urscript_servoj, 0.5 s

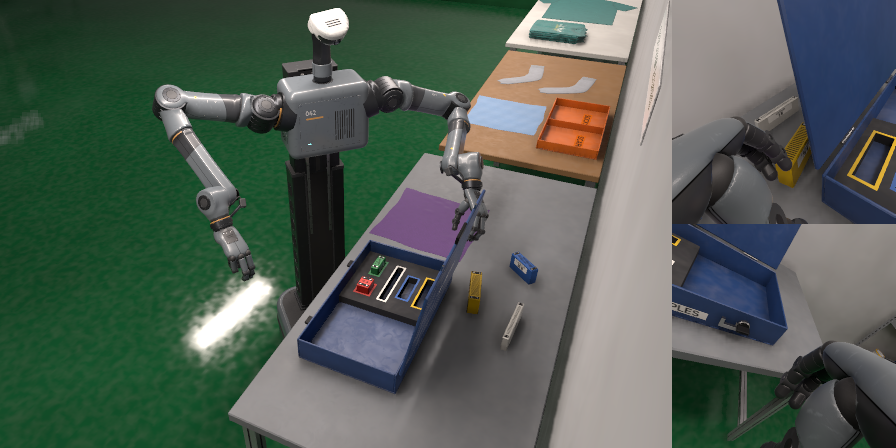R joints 58 112 -90 127 65 -19 33, 487 -392 156, 1 1 -100, 96 27 1, 44, tips 17 17 123, 26 77 125, 6 77 124, -13 40 67. L joints -11 73 -10 124 49 -39 64, 523 305 145, 12 -47 -88, -97 -23 -1, 50, tips 17 -16 123, 27 -82 125, 6 -83 124, -13 -40 66. Torso joints 744. Base. Camera 1790 -504 1237, -77 24 -59, 31 95 -2
servoj([1.0192, 1.9523, -1.5736, 2.2210, 1.1376, -0.3279, 0.5701]) # right
rq_move(138) # right
set_thumb([0.017, 0.017, 0.123]) # right
set_index([0.026, 0.077, 0.125]) # right
set_middle([0.006, 0.077, 0.124]) # right
set_ring([-0.013, 0.040, 0.067]) # right
servoj([-0.1863, 1.2706, -0.1810, 2.1728, 0.8485, -0.6799, 1.1198]) # left
rq_move(123) # left
set_thumb([0.017, -0.016, 0.123]) # left
set_index([0.027, -0.082, 0.125]) # left
set_middle([0.006, -0.083, 0.124]) # left
set_ring([-0.013, -0.040, 0.066]) # left
set_torso([0.744])
set_base([0.000, 0.000, 0.0000])

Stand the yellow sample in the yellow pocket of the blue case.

servoj([0.9760, 2.0608, -1.5956, 2.2512, 1.2850, -0.2534, 0.3793]) # right
rq_move(137) # right
set_thumb([0.017, 0.016, 0.123]) # right
set_index([0.026, 0.077, 0.126]) # right
servoj([-0.2942, 1.0022, -0.1082, 2.0625, 0.7086, -0.5285, 1.2669]) # left
rq_move(107) # left
set_thumb([0.017, -0.010, 0.124]) # left
set_index([0.027, -0.083, 0.125]) # left
set_middle([0.006, -0.083, 0.125]) # left
set_ring([-0.013, -0.040, 0.067]) # left
set_base([0.000, 0.000, 0.0001])
